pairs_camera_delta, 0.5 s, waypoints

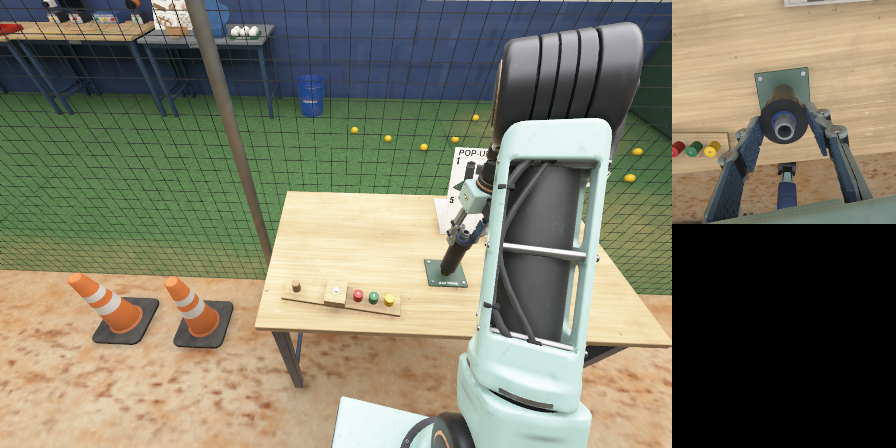R 348 35 772, 1 66 75, 99 -8 6, 56. Base. Camera 777, 0 -68 -74

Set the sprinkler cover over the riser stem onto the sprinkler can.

rotation rx=+0.0 ry=+0.0 rz=+0.0 grip=+18 | base forward=+0 left=+0 turn_left=+0.0
